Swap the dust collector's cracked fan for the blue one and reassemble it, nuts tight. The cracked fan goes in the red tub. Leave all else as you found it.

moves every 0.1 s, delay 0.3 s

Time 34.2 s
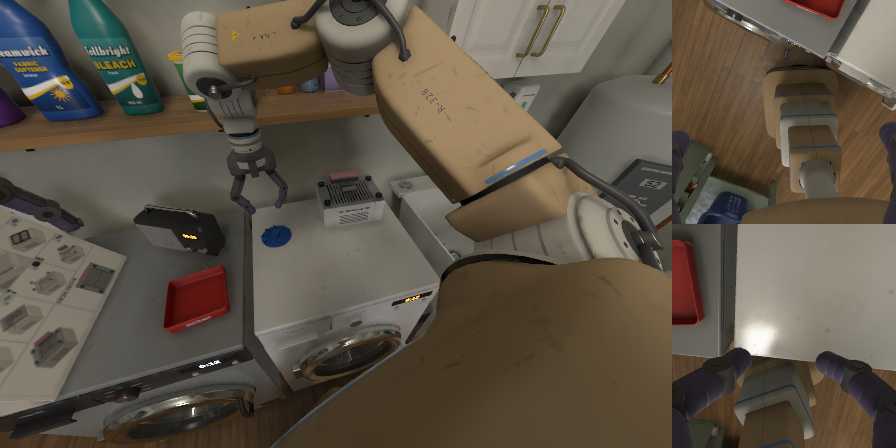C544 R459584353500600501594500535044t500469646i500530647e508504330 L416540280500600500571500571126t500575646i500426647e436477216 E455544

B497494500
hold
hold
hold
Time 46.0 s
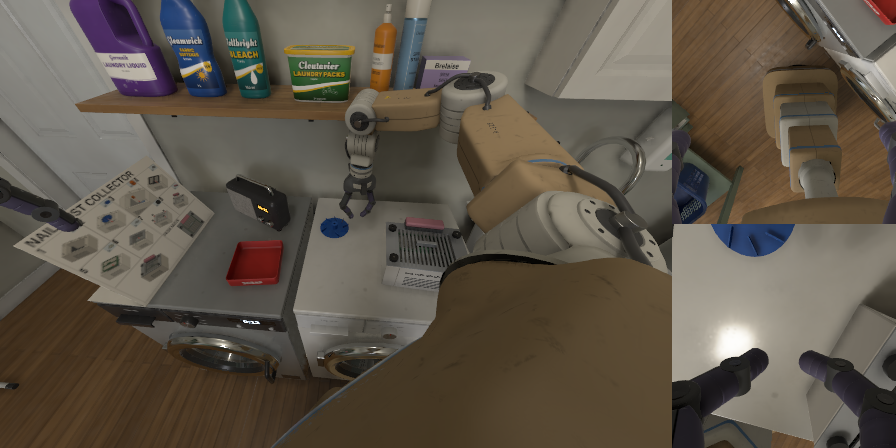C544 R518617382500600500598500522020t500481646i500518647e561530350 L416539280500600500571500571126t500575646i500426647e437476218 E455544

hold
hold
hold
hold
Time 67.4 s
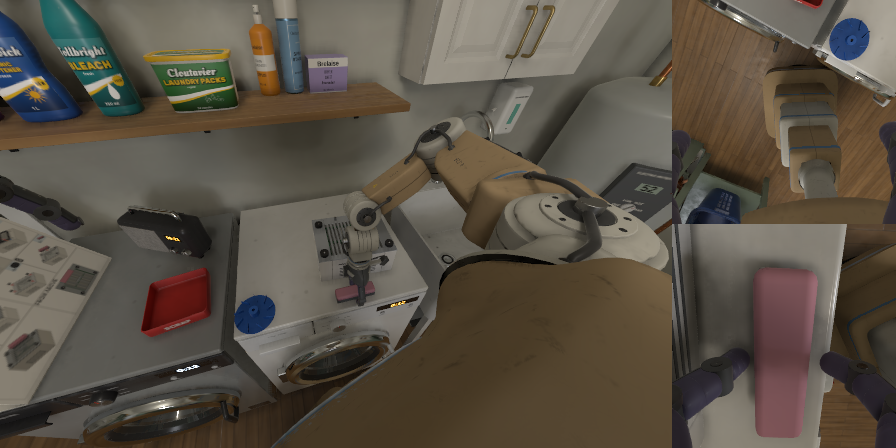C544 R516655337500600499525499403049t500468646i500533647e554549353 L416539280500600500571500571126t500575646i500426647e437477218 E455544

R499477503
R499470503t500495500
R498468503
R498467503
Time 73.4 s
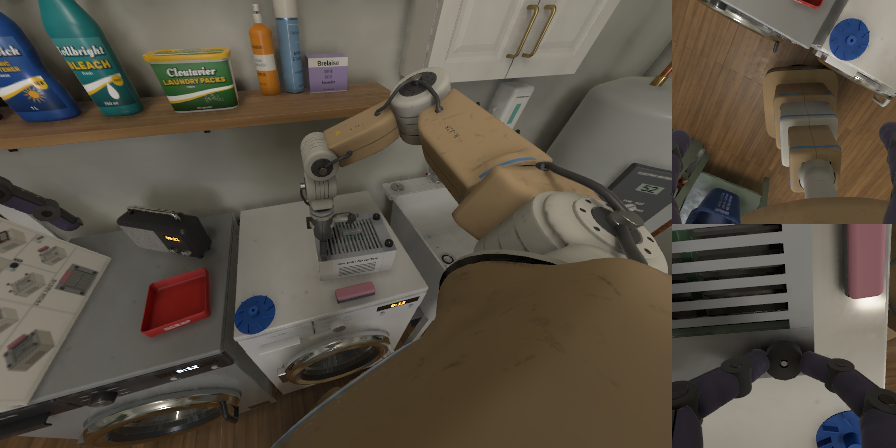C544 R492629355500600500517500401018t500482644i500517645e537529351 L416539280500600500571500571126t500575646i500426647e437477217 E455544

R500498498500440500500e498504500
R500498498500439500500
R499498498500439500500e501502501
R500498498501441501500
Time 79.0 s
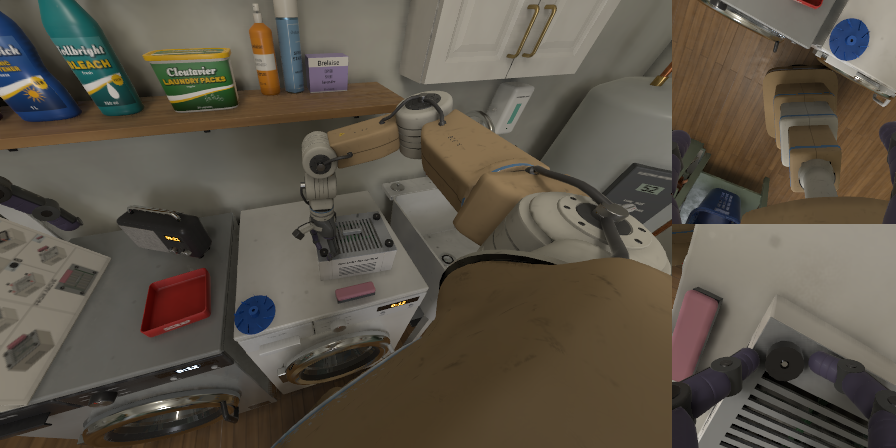C544 R492629355500600500438500578032t500475646i500524646e541537352 L416539280500600500571500571126t500575646i500426647e438476216 E455544

R500498498501496500500i500499500
R500499499501476500500t500507497i500492497
R500499499500453500500t500513495i500484494
R500498499500443500500t500517493i500478490
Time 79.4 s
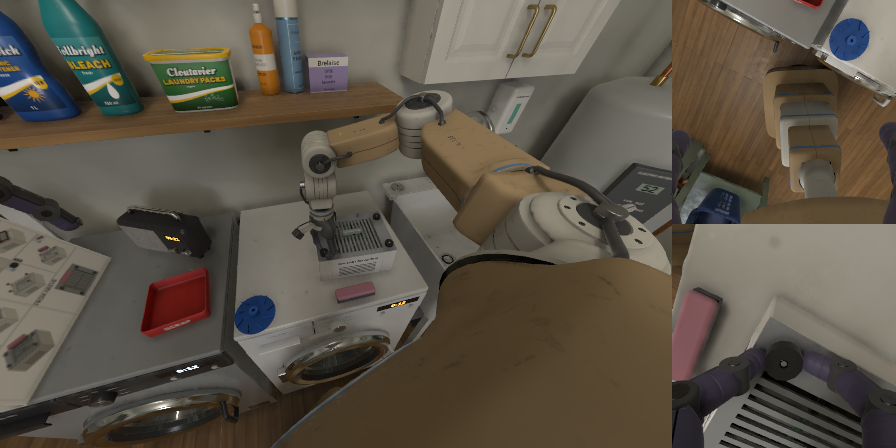C544 R492629355500600500438500578023t500480647i500520647e540537352 L416539280500600500571500571126t500575646i500426647e438476216 E455544

R500498499500440500500i500479491e495491499
R500498498500440500500
R500498499501440500500t500516494
R500498499501441500500
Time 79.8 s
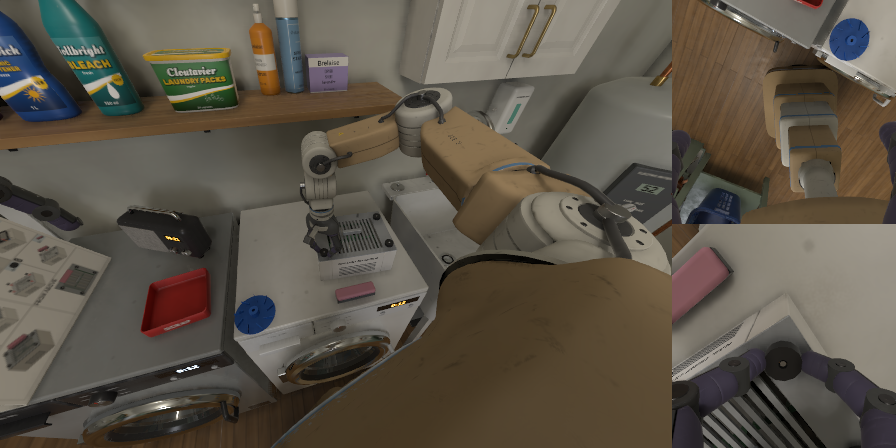C544 R492629355500600500405500532021t500481646i500518646e540536352 L416539280500600500571500571126t500575646i500426647e438476216 E455544

R500498499500440500500e494490498
R500498499500441500500
R499498498500440500500
R499498498501441500500e499498500
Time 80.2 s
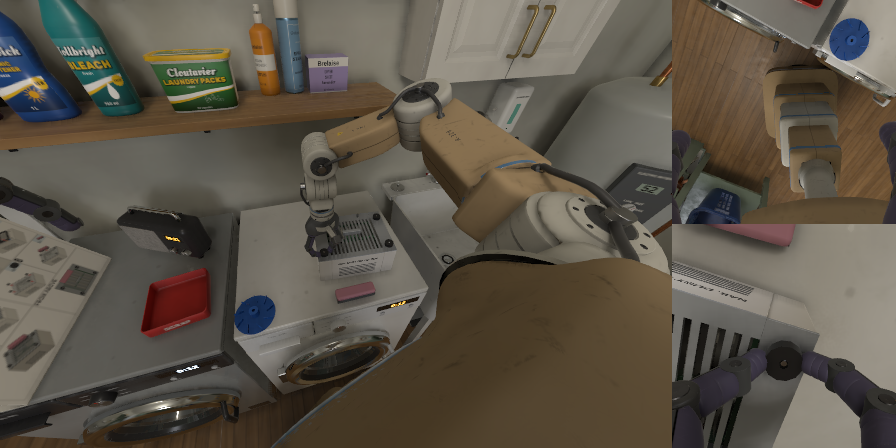C544 R492629355500600500416500446020t500481646i500518646e539533352 L416539280500600500571500571126t500575646i500426647e438476217 E455544

R499498498501440500500
R499498498500441500500e498501500
R499498498500440500500
R500498498500441500500e499501500
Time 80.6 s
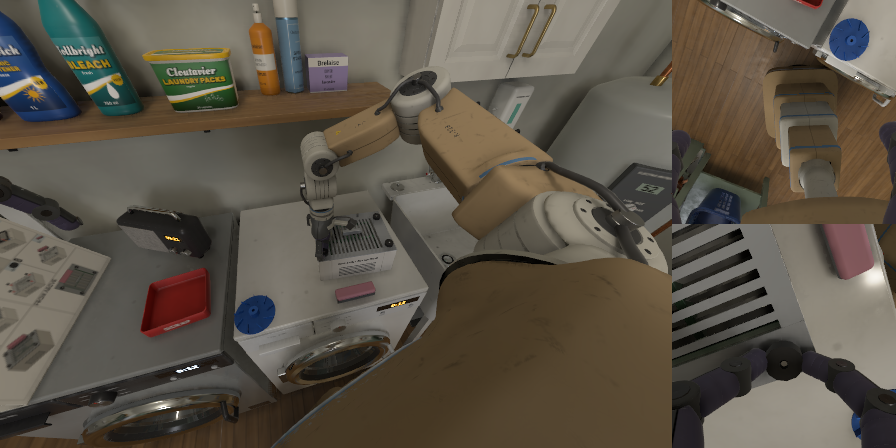C544 R492629355500600500489500401020t500482646i500518646e538529351 L416539280500600500571500571126t500575646i500426647e438476216 E455544

R500498498501441500500
R500498498501441500500e499501500
R500498498500439500500e501503501
R500498498500440500500
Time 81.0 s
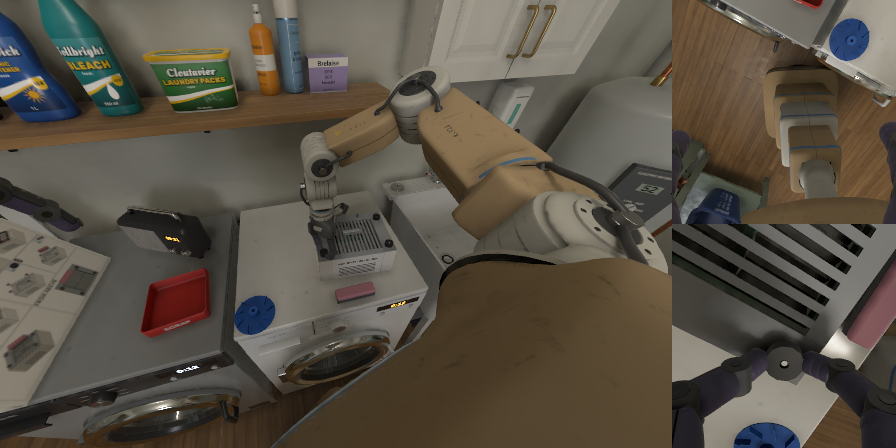C544 R492629355500600500570500429020t500482646i500518646e537529351 L416539280500600500571500571126t500575646i500426647e437476216 E455544

R500498498500440500500e499501500
R500498498500441500500
R500498498500441500500e499502500
R500498498501441500500
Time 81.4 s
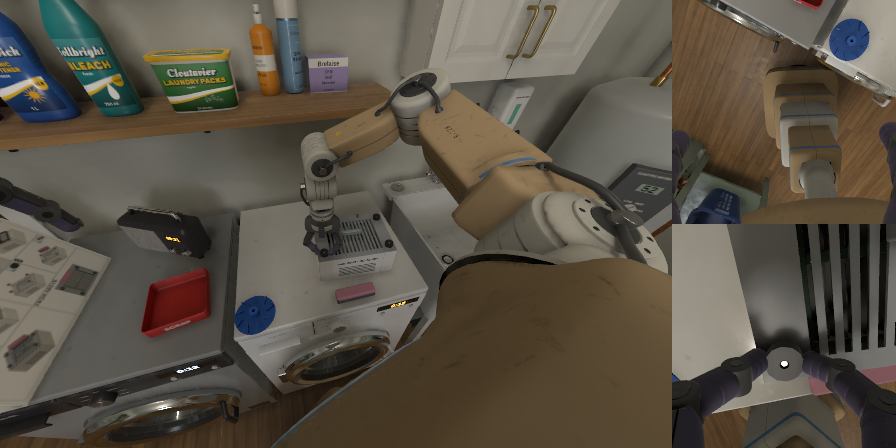C544 R492629355500600500600500510020t500482646i500518646e537530351 L416540280500600500571500571126t500575646i500426647e437476216 E455544

R500498498500445500500
R500498499500464500500
hold
R500498499500498500500
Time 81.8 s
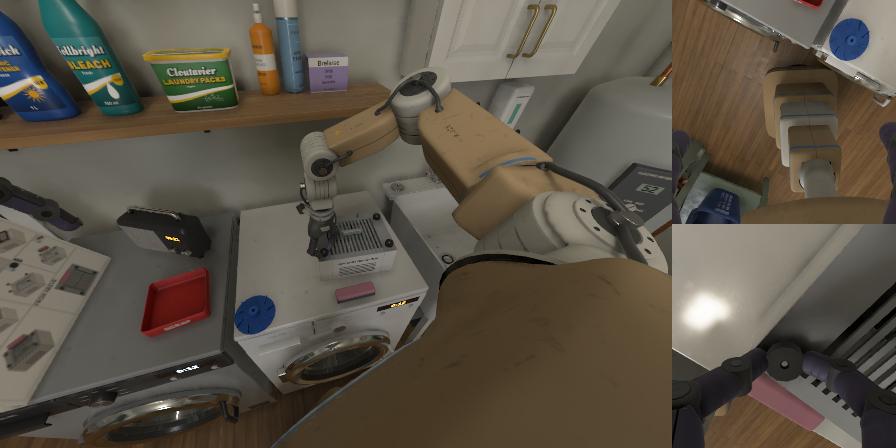C544 R492629355500600500556500583020t500482646i500519646e537529351 L416539280500600500571500571126t500575646i500426647e438476216 E455544

hold
hold
Rt500511496i500483494
R500498498500501500500t500504499i500494499
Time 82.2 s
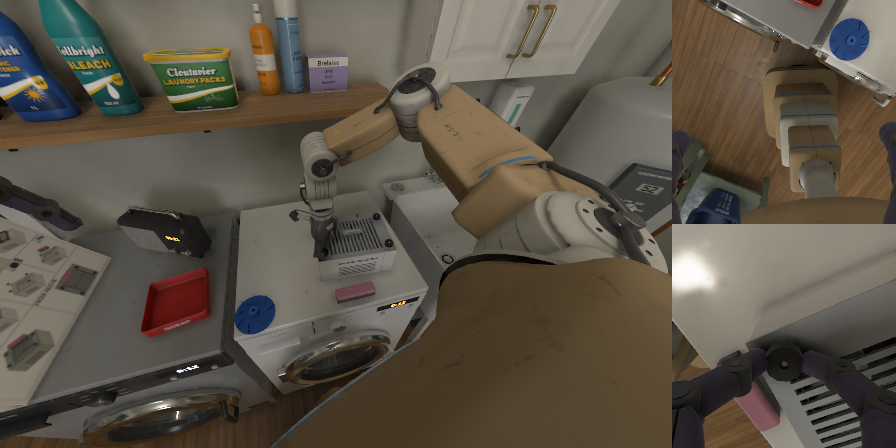C544 R492629355500600500527500596020t500482646i500518646e537528351 L416539280500600500571500571126t500575646i500426647e438476216 E455544

R500498498500502500500t500499500i500501500
R500499498500506500500t500497500i500503500
R500499498500524500500t500495500i500505500
R501499498500545500500
R501498499500556500500t500497500i500502500
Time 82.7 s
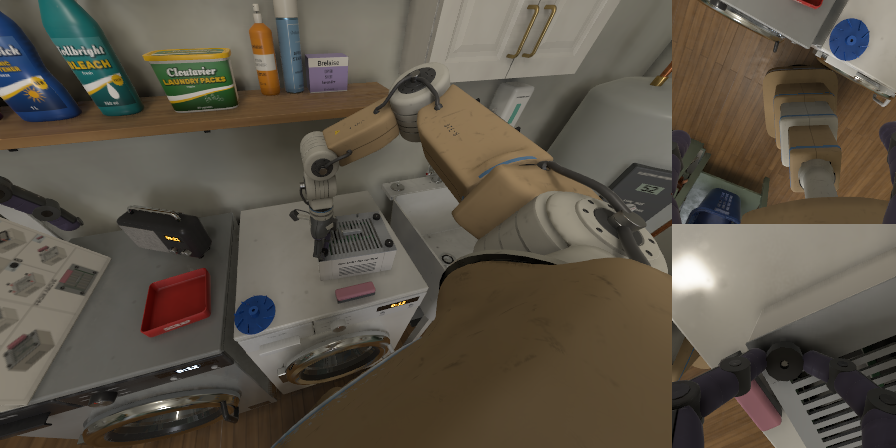C544 R492629355500600500530500596023t500480646i500520646e537528351 L416539280500600500571500571126t500575646i500426647e438476217 E455544

R501498499500560500500t500498500i500501500
R500498498500560500500i500501500
R500499498500559500500
R500499498500560500500e499505500
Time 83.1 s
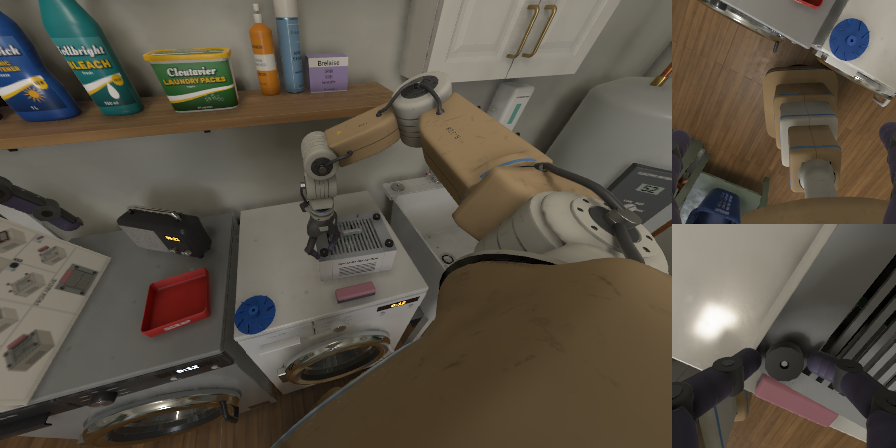C544 R492629355500600500582500557031t500476646i500524646e538531351 L416539280500600500571500571126t500575646i500426647e438476216 E455544

R500498498500560500500
R500498498500559500500
R500499499500559500500
R500499499500558500500e497501500 Le499503503
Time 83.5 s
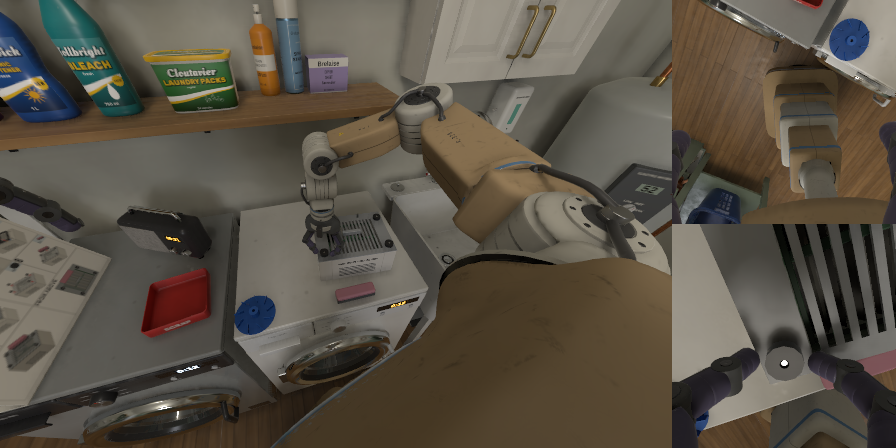C544 R492630355499600500596501471033t500475646i500524646e540535352 L416540280500600500571500571126t500575646i500426647e438477216 E455544

R500498498500560499500
R500497498500559500500e498500499
R501498498500560500500e499500500
R500498498500559500500
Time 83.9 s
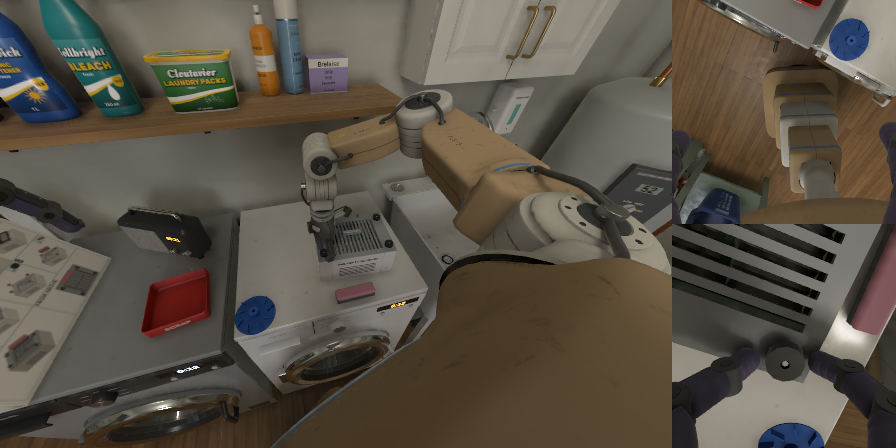C544 R492630355500600500538501408033t500475646i500525646e540537352 L416540280500600500571500571126t500575646i500426647e437476216 E455544

R500499498499559500500e497499499
R500499499499560500500
R500498499500559500500e499503500
R501498498500560500500e499500499
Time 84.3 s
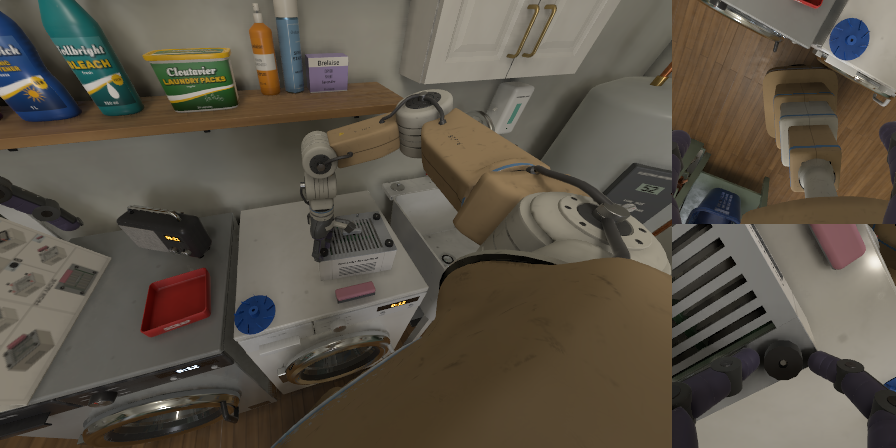C544 R492629355500600500452500412033t500475646i500525646e540537352 L416539280500600500571500571126t500575646i500426647e438476216 E455544

R500498498500560500500
R500498498500560500500e498500500
R500499498500561500500e498499500
R500498498500560500500
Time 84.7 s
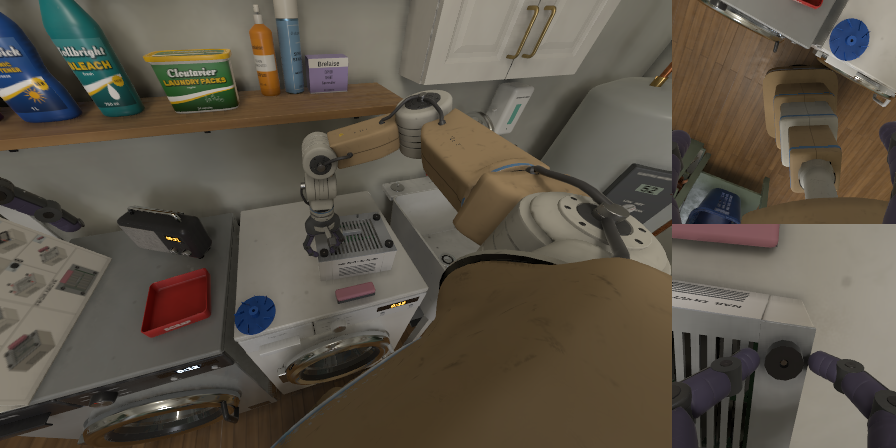C544 R492629355500600500402500481033t500475646i500525646e540537352 L416540280500600500571500571126t500575646i500426647e438477216 E455544

R500498498500555500500
R500498499500536501500e501502501
hold
R501499498500502500500
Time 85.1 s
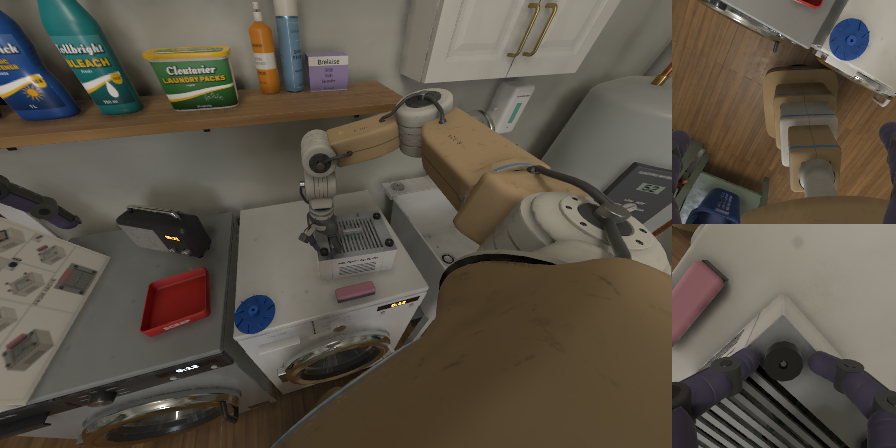C544 R492628355500600500423500564033t500475646i500525646e540536352 L416539280500600500571500571126t500575646i500426647e438476216 E455544

R500499498
hold
Rt500505500i500495500
hold
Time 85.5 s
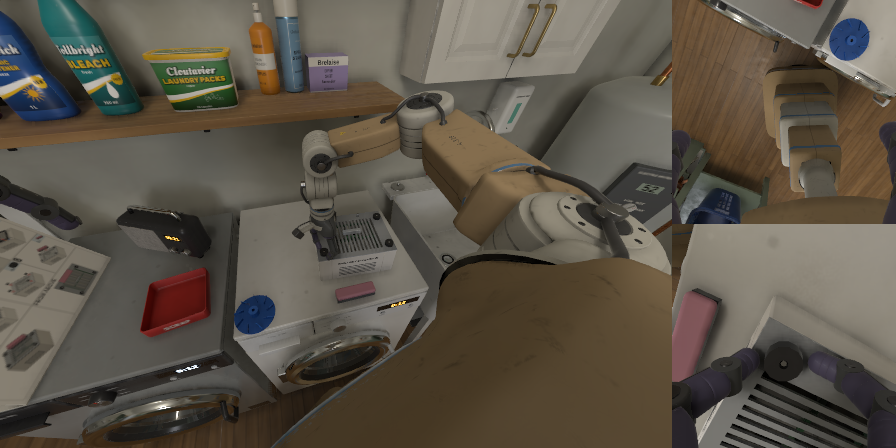C544 R492629355500600500439500579033t500475646i500525646e541537352 L416539280500600500571500571126t500575646i500426647e438476216 E455544

R501497498t500505500
Rt500501500i500495500
R500498499t500501500i500499500
Rt500506498i500491497
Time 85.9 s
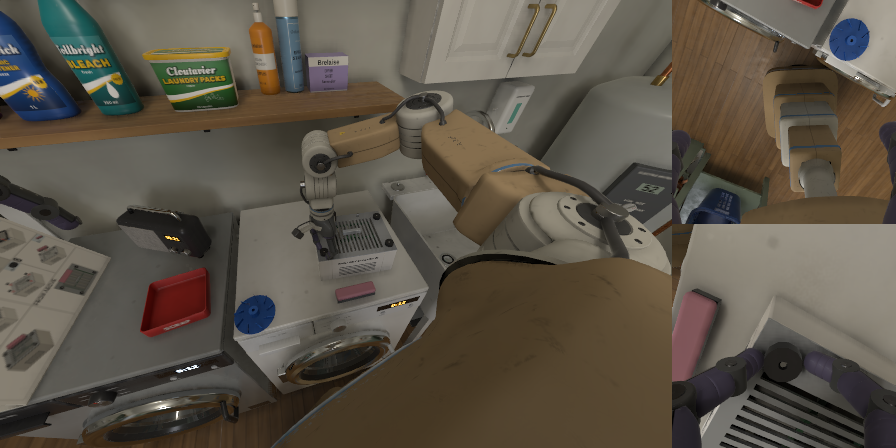C544 R492629355500600500438500579026t500479646i500521646e541537352 L416539280500600500571500571126t500575646i500426647e438476216 E455544

R500498498500496499500t500513495i500484493
R500498498500475499500t500517493i500478490
R500498499501453500500i500479491
R500498499501443500500
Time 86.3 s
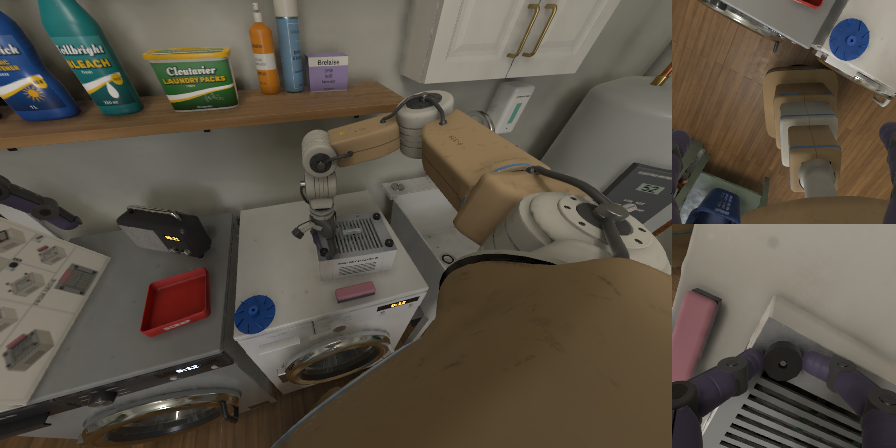C544 R492628355500600500438500578023t500479646i500519646e541537352 L416539280500600500571500571126t500575646i500426647e438476216 E455544

R500498499500441500500e495492499
R500498499500440500500
R500498499500440500500
R500498499500441500500e496491499
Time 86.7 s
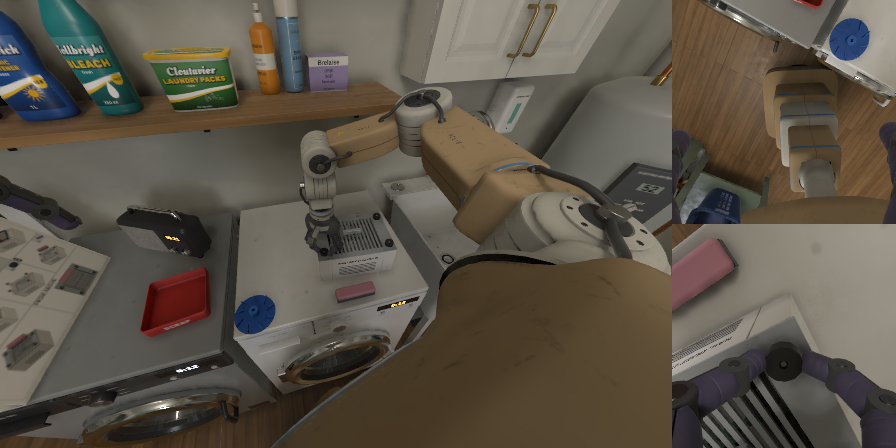C544 R492629355500600500402500522021t500481645i500518646e540536352 L416539280500600500571500571126t500575646i500426647e438476217 E455544

R499497499500439500500
R499498499500440500500
R499498499500441500500
R500498498501441500500
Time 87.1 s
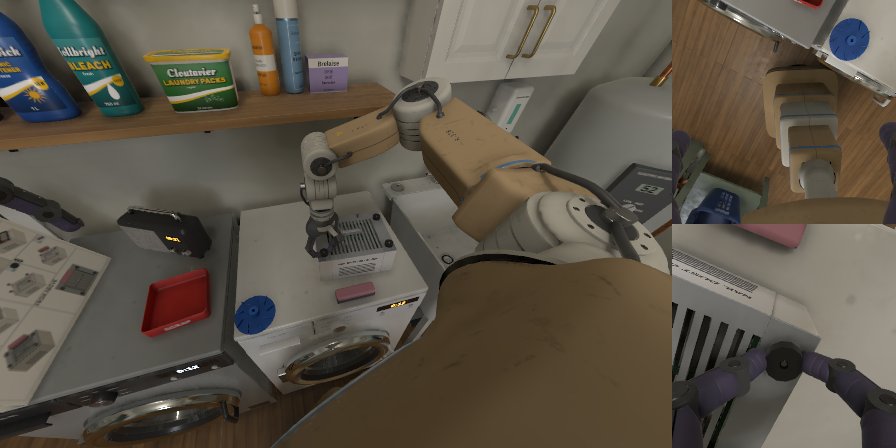C544 R492629355500600500422500437021t500481645i500518646e539533352 L416540280500600500571500571126t500575646i500426647e438477217 E455544

R500498498501441500500
R500498498500440500500e499501500
R500498499500439500500
R500498499500441500500
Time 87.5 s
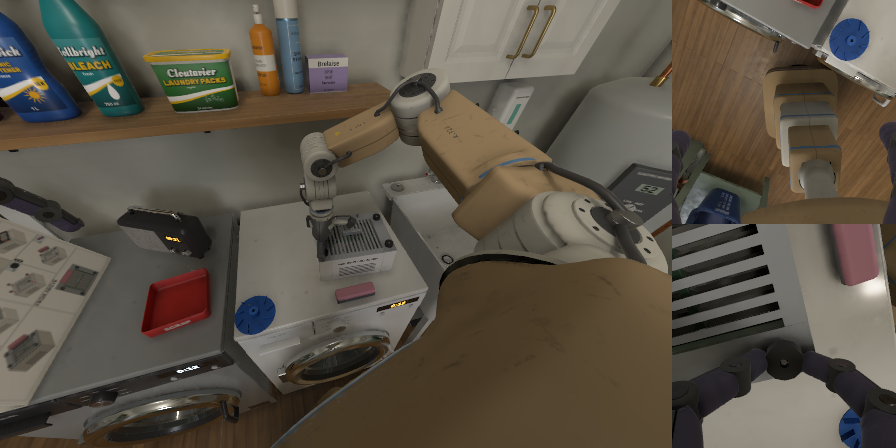C544 R492629355500600500499500400020t500482645i500518646e537530351 L416540280500600500571500571126t500575646i500426647e437476217 E455544

R500498498500440500500e499502500
R500498498500440500500
R500498499501440500500e499501500
R500498499501441500500
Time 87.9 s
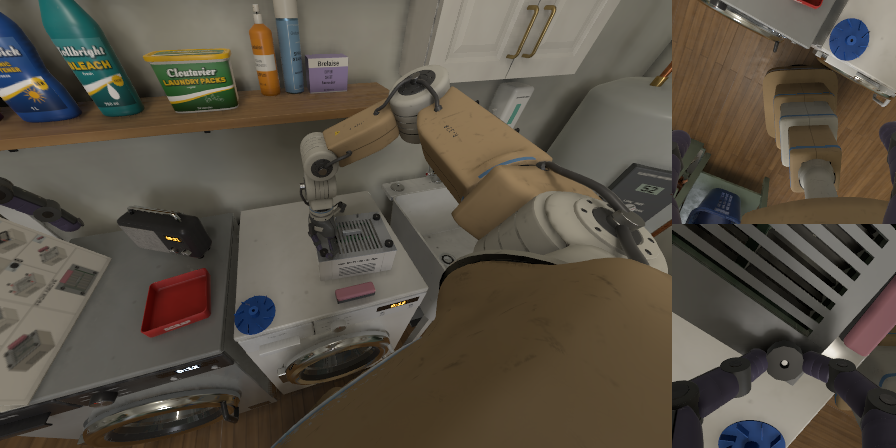C544 R492629355500600500577500436020t500482645i500518646e537529351 L416539280500600500571500571126t500575646i500426647e437476217 E455544

R500498499500441500500e501503501
R500498499500440500500
R500498499500439500500e499501500
R500498499500440500500
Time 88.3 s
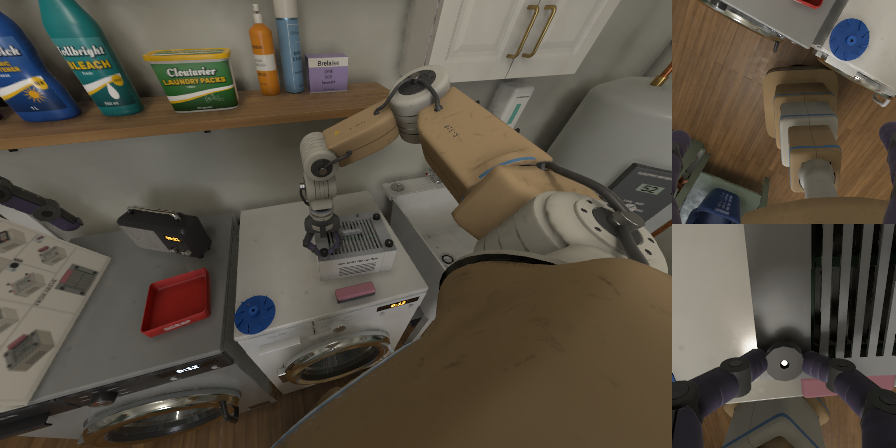C544 R492629355500600500598500520020t500482645i500518646e537529351 L416539280500600500571500571126t500575646i500426647e438476217 E455544

R500498499500444500500
R500498499500466500500
R500498499500488500500
hold
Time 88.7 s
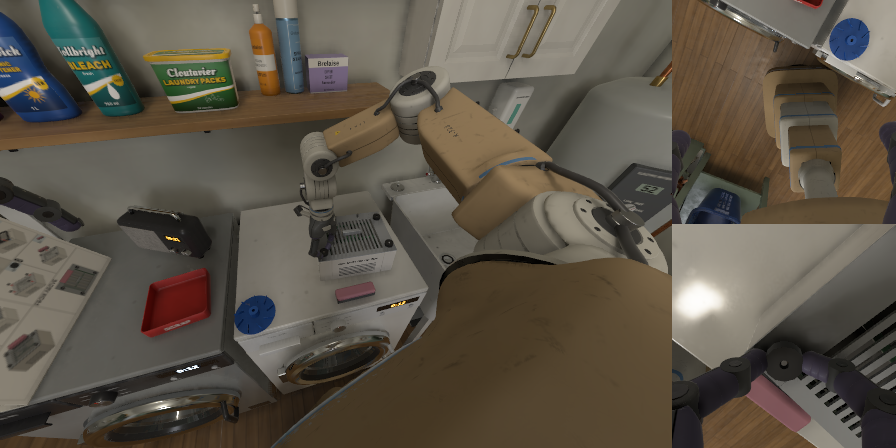C544 R492629355500600500545500589020t500482645i500518646e537529351 L416539280500600500571500571126t500575646i500426647e438476217 E455544

hold
Rt500511496i500484494
R500498499500502500500t500504499i500494499
Rt500499500i500501500
R500498498500506500500t500497500i500503500
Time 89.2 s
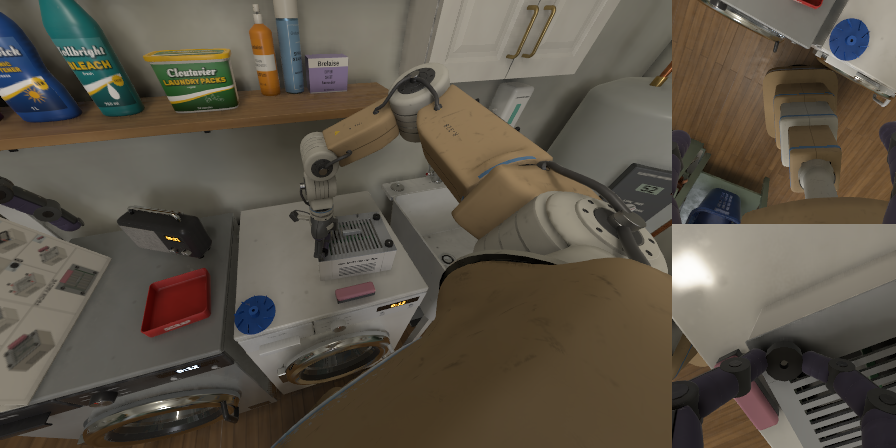C544 R492629355500600500526500597020t500482645i500518646e537528351 L416539280500600500571500571126t500575646i500426647e438477217 E455544

R500499498501525500500t500496500i500504500
R500499498501546500500
R500498498500556500500
R501498498500559500500i500501500
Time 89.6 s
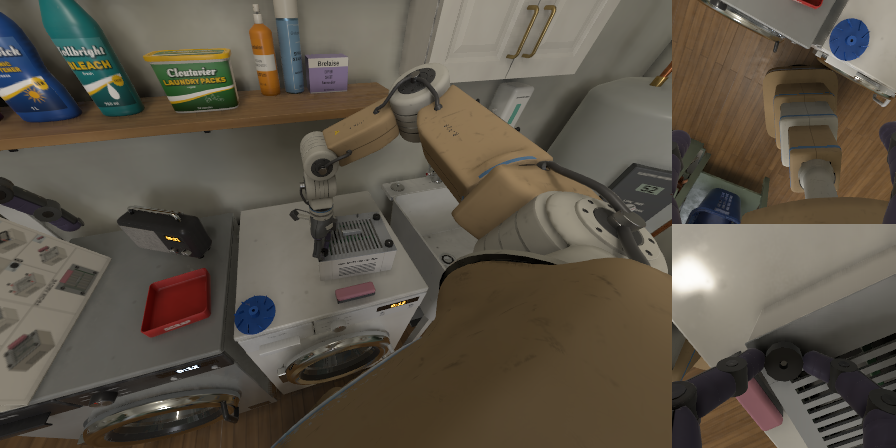C544 R492629355500600500535500594025t500479646i500521646e537528351 L416540280500600500571500571126t500575646i500426647e438477217 E455544

R501498498500559500500t500499500i500502500
R500499498500559500500
R500499499500560500500t500499500
R500499499500561500500t500499500
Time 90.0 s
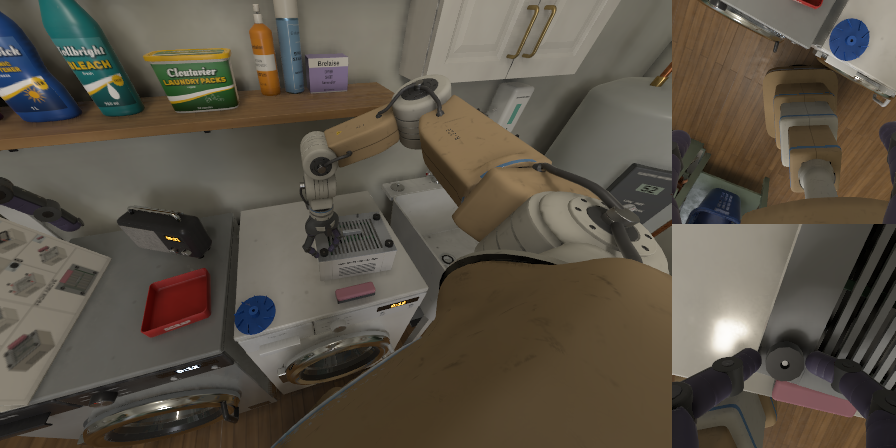C544 R492629355500600500593500538030t500476646i500523646e538532352 L416539280500600500571500571126t500575646i500426647e438476216 E455544

R501498498500560500500
R500498498500560500500e499502500
R500498498500559500500e497497499
R500498498500560500500
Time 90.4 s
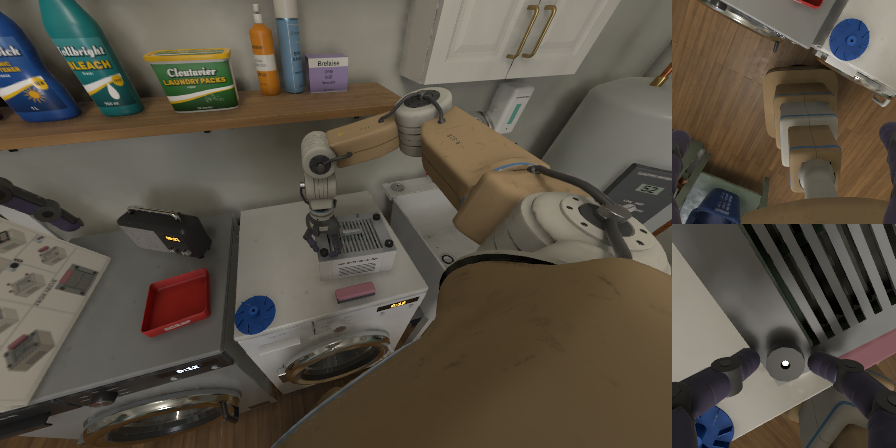C544 R492629355500600500587500451033t500475646i500524646e540536352 L416539280500600500571500571126t500575646i500426647e438476216 E455544

R500499498500560500500e496499500 Le500502504
R500499498500560500500
R500498498500560500500e498500500
R501498498500561500500e498498500
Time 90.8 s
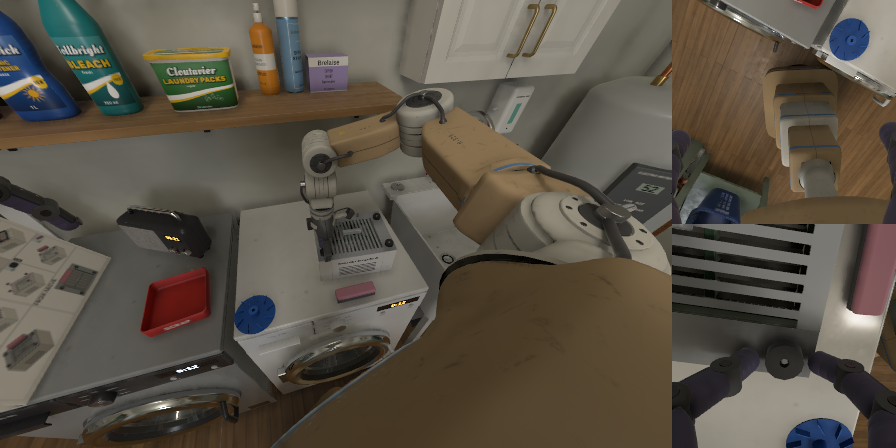C544 R492629355500600500517500402033t500475646i500524646e541536352 L416539280500600500571500571126t500575646i500426647e438476216 E455544

R500498499500559500500
R500499499500561500500e498502500
R501499498500561500500e498499500
R500497498500560500500
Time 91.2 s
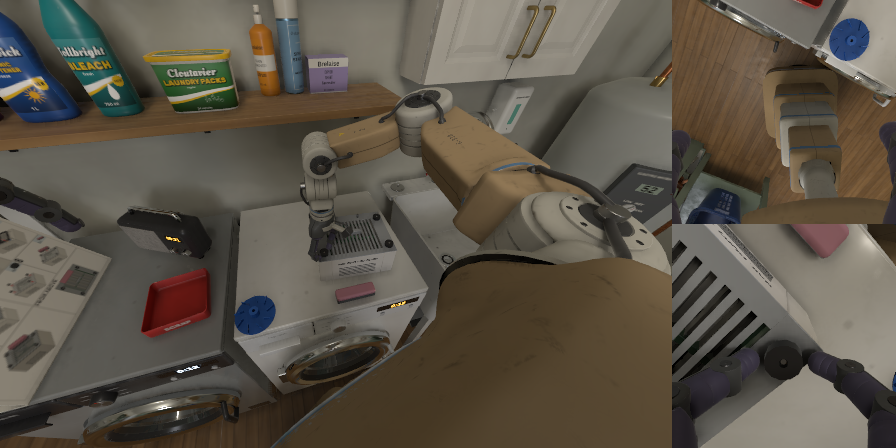C544 R492629355500600501435500424033t500475646i500524646e540536352 L416540280500600500571500571126t500575646i500426647e438477216 E455544

R500498498500560500500e498501500
R501499498500560500500
R500498499500560501500e498500500
R500498499500556501500e498497500 Le499500504
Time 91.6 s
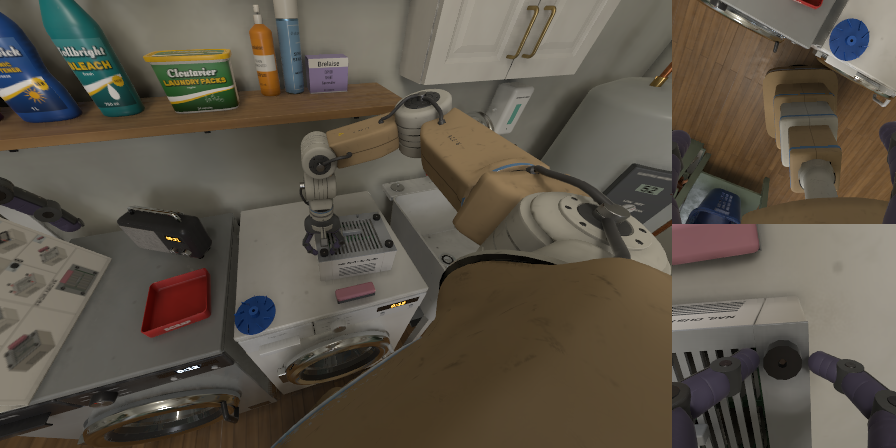C544 R492629355500600500400500504033t500475646i500524646e540536352 L416540280500600500571500571126t500575646i500426647e438476216 E455544

R500499498500535500500
hold
hold
hold
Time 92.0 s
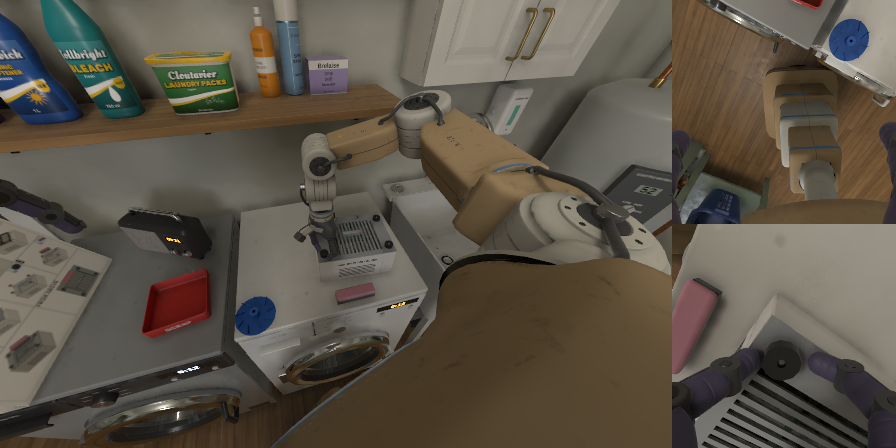C544 R492630355500600500435500576033t500475646i500524646e540536352 L416540280500600500571500571126t500575646i500426647e437476217 E455544

Rt500504500i500496500
hold
Rt500504500
Rt500504500i500496500
Rt500504500i500496500
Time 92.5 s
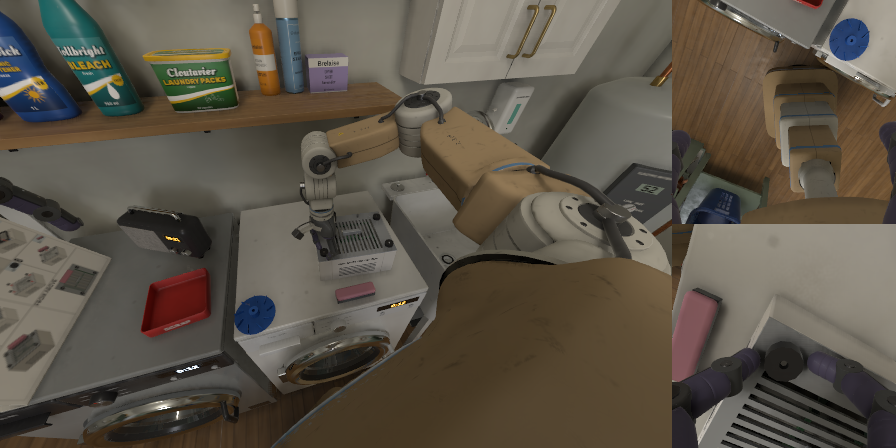C544 R492629355500600500439500579030t500477646i500523646e540536352 L416539280500600500571500571126t500575646i500426647e438477217 E455544

R500498499500496500500t500504500
R500498499500476500500t500502499
R500498499500453501500t500508497i500489496
R500498499500442501500t500513494i500481492e497492499
R500498499501441500500t500515494i500479491
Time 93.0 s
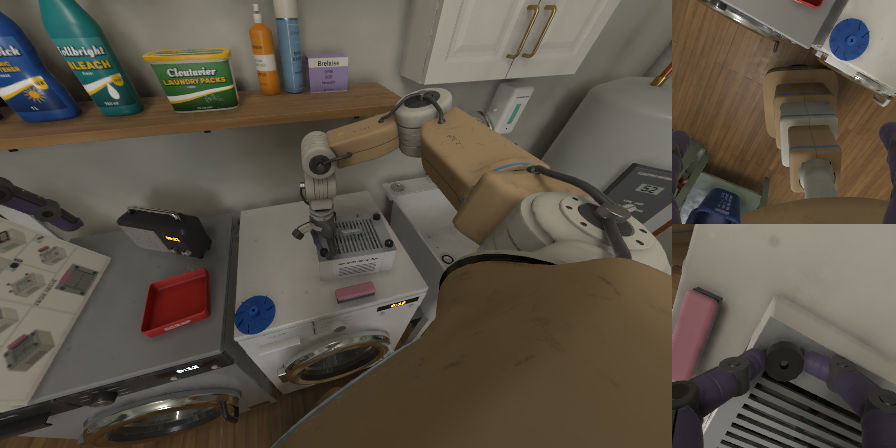C544 R492629355500600500437500578022t500480646i500519647e540536352 L416539280500600500571500571126t500575646i500426647e438477217 E455544

R500498498501440500500t500515494i500479491
R500498498500439500500e496492499
R500498499500439500500
R500498499501440500500
